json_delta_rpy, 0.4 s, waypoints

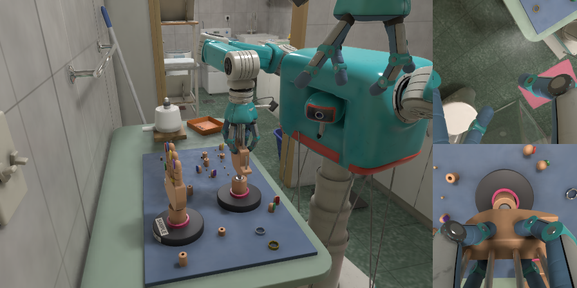R 406 40 180, 0 0 -100, 84 54 0, 31, tips 0 -21 122, 22 0 123, 0 23 123, -24 0 122. L 432 407 432, 0 0 -100, 0 -100 0, 41, tips 0 28 123, 94 0 111, 0 -27 123, -94 0 111. Base. Camera 767 699 526, -37 -83 -41, -91 41 -1

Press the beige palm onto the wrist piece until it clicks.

{"right": {"position": {"x": 0.2, "y": 0.3, "z": -18.1}, "rotation": {"roll": 0.1, "pitch": -0.4, "yaw": -0.4}, "grip": 0.13, "thumb": {"thumb_x": 0.0, "thumb_y": 25.1, "thumb_z": -15.7}, "index": {"index_x": -36.0, "index_y": 2.0, "index_z": -25.0}, "middle": {"middle_x": 0.0, "middle_y": -37.3, "middle_z": -25.1}, "ring": {"ring_x": 36.0, "ring_y": 2.0, "ring_z": -24.0}}, "left": {"position": {"x": -0.1, "y": 0.0, "z": 0.1}, "rotation": {"roll": 0.1, "pitch": 0.0, "yaw": 0.0}, "thumb": {"thumb_x": 0.0, "thumb_y": 0.1, "thumb_z": 0.0}, "index": {"index_x": 3.1, "index_y": 0.0, "index_z": -2.3}, "middle": {"middle_x": 0.0, "middle_y": -0.5, "middle_z": 0.6}, "ring": {"ring_x": -3.1, "ring_y": 0.0, "ring_z": -2.3}}, "base": {"forward": -0.2, "left": 0.0, "turn_left": 0.0}}
